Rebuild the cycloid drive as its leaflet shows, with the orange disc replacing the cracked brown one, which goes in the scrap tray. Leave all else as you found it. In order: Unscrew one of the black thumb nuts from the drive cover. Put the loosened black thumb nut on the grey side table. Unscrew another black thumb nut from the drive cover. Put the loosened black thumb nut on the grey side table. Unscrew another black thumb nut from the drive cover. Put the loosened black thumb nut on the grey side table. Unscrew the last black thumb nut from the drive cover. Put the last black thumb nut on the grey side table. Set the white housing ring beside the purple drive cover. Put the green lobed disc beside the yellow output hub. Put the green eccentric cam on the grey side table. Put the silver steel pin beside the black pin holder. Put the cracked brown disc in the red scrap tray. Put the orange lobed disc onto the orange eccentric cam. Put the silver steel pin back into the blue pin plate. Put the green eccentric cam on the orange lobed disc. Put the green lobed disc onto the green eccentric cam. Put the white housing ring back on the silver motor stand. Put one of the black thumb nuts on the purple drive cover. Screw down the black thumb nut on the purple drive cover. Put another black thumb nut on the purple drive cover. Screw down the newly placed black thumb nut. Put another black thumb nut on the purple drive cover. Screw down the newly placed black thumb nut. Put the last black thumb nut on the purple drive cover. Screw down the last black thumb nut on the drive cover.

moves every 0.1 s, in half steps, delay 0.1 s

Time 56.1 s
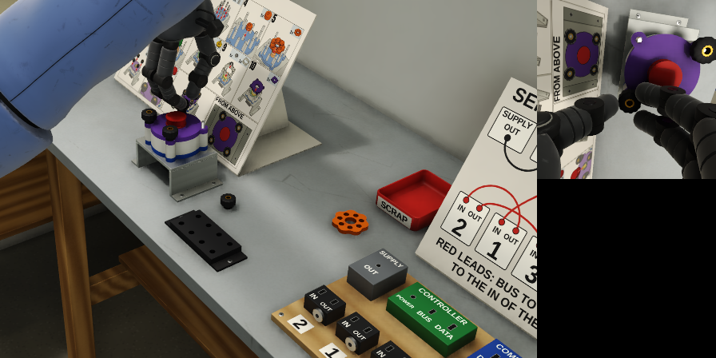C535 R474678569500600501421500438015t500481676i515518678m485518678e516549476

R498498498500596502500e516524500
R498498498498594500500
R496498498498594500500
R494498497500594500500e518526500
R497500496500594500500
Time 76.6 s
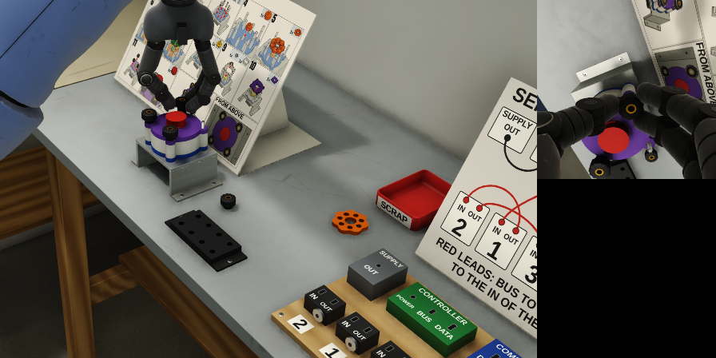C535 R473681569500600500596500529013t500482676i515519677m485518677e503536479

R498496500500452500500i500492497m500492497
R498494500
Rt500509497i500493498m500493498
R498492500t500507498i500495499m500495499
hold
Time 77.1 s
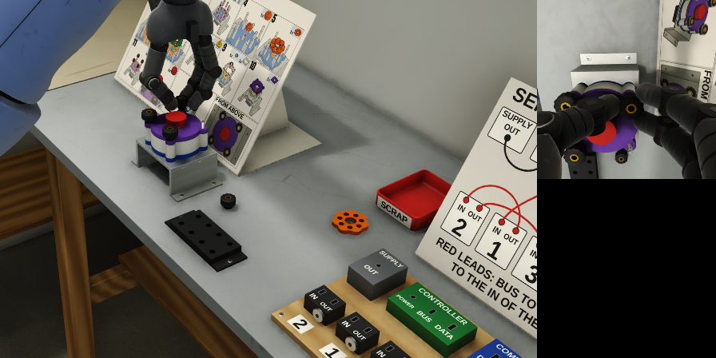C535 R473680568500600500583500556013t500483676i515519678m485518677e500533478

hold
Ri500494498
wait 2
R496490502
R496482502
R498472500500506500500
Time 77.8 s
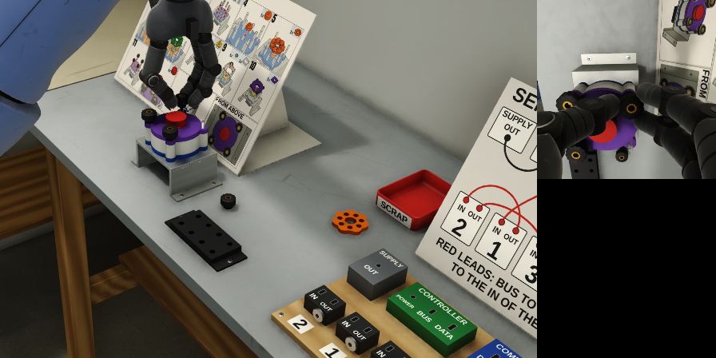C535 R473679568500600500583500555014t500483676i515519678m485518678e500533478

R496468500500518500500
R483470506500548500500e543538495
R472476513500576500500t500509497m500493498e564566508
R461490521500588500500t500510496i500492497m500492497e539554529
R446500528498588500500t500511496i500491497m500491497e509536545
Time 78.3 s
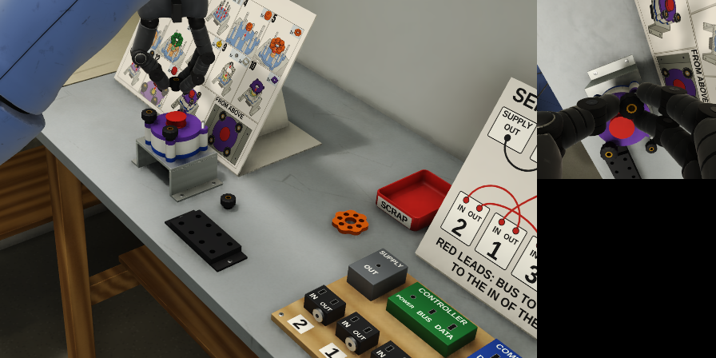C535 R470672570500600500599500516013t500483676i515519678m485518678e507538476

R434512532498586500500e495534558
R431524534500584500500t500511495e494540564
R431534534500584500500e496546568
R434546532500584500500e496554570
R436556532500584500500e495562572
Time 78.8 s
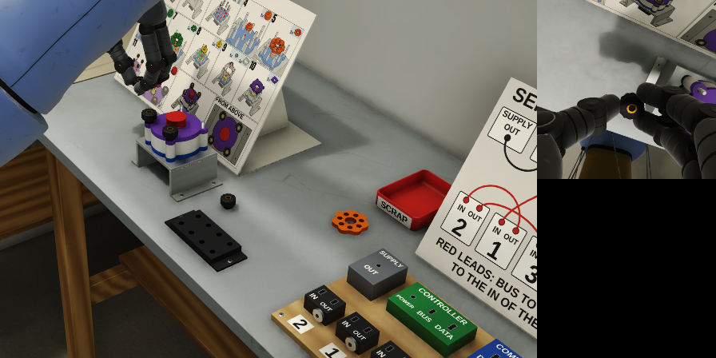C535 R453678579500600499579500439013t500483676i515519678m485518678e506548491

R442564531502586500500e500568568
R451568524502590500500e505572561
R462566517502590500500e508574551
R477556509500592500500e512570538
R487546505500594500500e517564524
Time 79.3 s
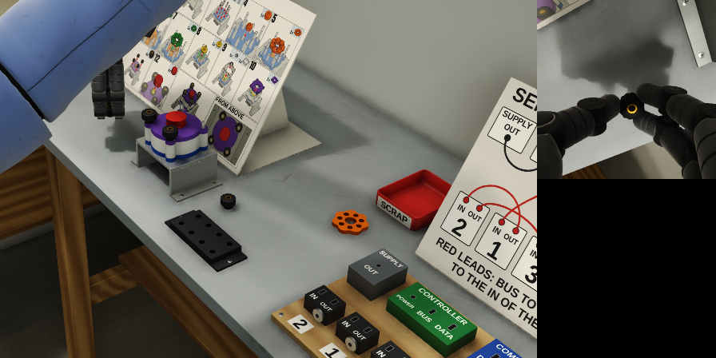C535 R440696586500600500508500400013t500483676i515519678m485518678e505565509

R492536503502596500500e518556516
R494528501502592500500e517548512
R496520500500568500500e505522509
R498514500500538500500e497506506
R496506500
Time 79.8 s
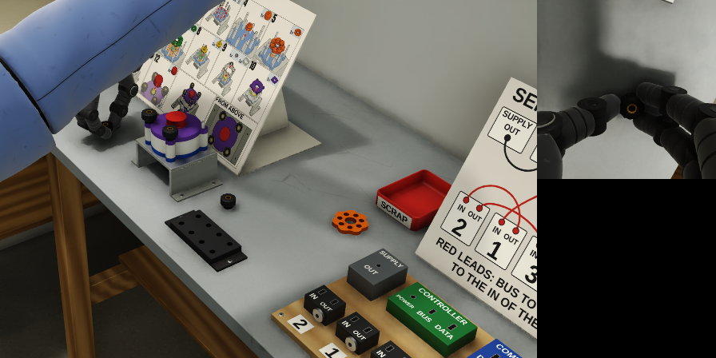C535 R439705586500600500437500423013t500483676i515519678m485518678e508577513

R496500500500502500500t500508496i500493497m500493497
Rt500506498i500494498m500494498
hold
Rt500506498i500496498m500496498
R498498500500502500500t500503499i500498500m500498500
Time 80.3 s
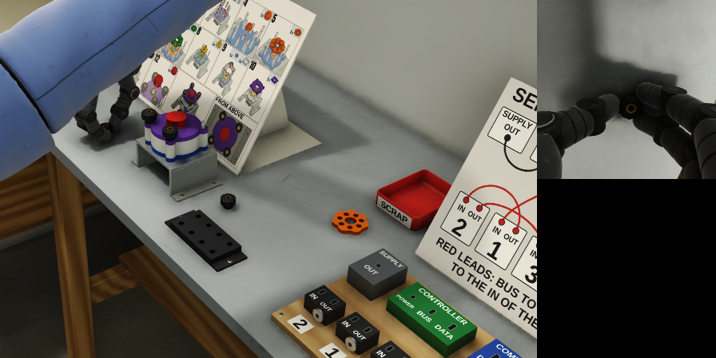C535 R439706586500600500434500425013t500482676i515519678m485518678e508577514

Rt500500499i500501500m500501500
Rt500498500i500502500m500502500
Rt500497500i500503500m500503500
Rt500497500i500504500m500504500
Rm500503500
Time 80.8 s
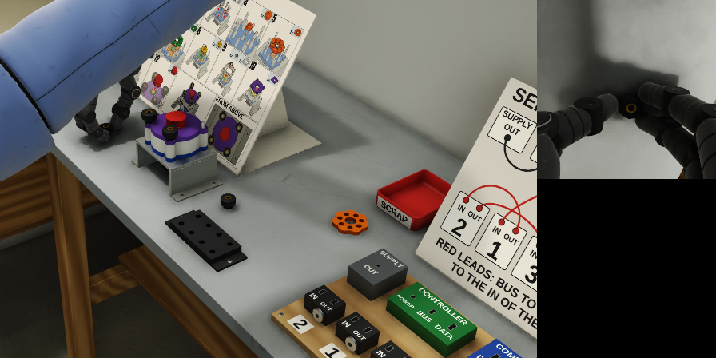C535 R439706586499600500434500425019t500480676i515522678m485521678e508578514

Rt500497500i500501500
Rt500497500m500501500
R498492502m500501500
R498482502t500501500i500497500m500498500
R496472500500502498500t500502500i500498500
R496464498500508498500t500501500i500498500
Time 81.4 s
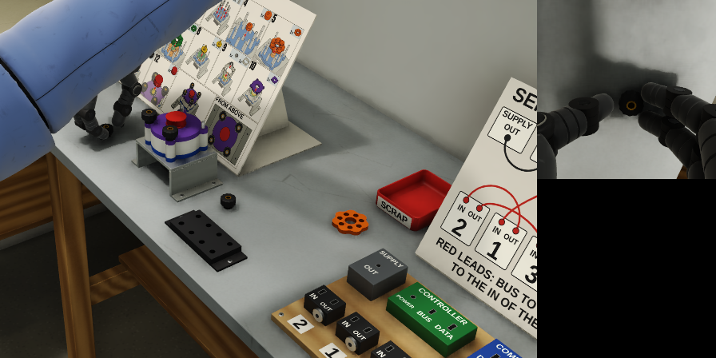C535 R439704587499600500434500425025t500476676i515523678m485523678e508577513

R500452496500540500500t500502499i500497499m500498499
R505442493500578502500t500501500i500499500m500499500e513488477
R512434483500596502500t500503499i500498499m500498499
R520430472498598500500t500507498i500495498m500494498
R527434461498598500500t500511496i500491497m500491497e530488451
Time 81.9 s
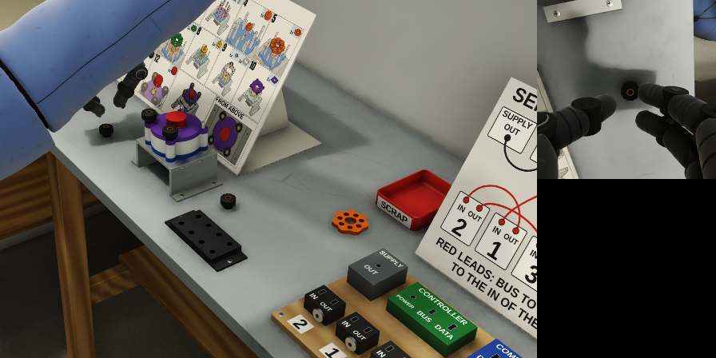C535 R440691584499600501406500466019t500479676i515520678m485520677e511572507

R532440454498598500500e533488446
R536448450498596500500t500493503i500505502m500505502e536488440
R538458450498592500500e522464434
R536466450498592500500e520464434
R534472452498592500500t500497501e527486441
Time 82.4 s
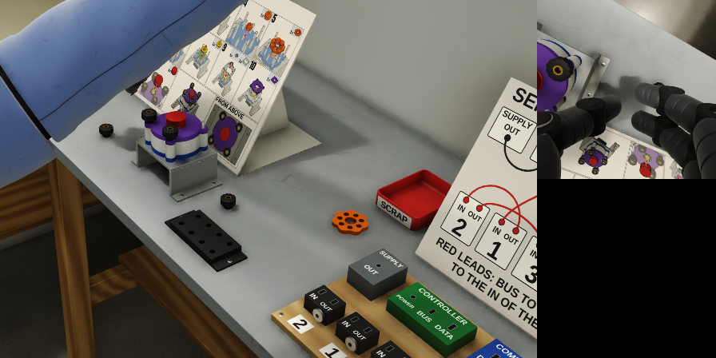C535 R450676572500600501416500554014t500481675i515518677m485518677e519566491

R534482454498592502500e519476440
R531492459500594502500e515478445
R524498465498596500500e521502460
R517508474498590500500e513504473
R508518485500576500500e500488484
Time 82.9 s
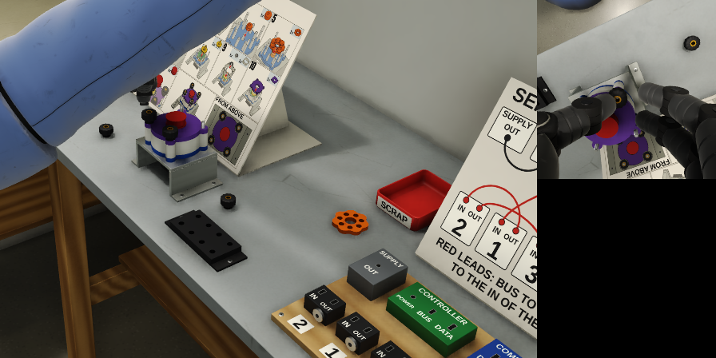C535 R459672560500600500489500599020t500478676i515520678m485520678e524561476

R501516494500554500500e498494496
R498506500500526500500
hold
hold
hold
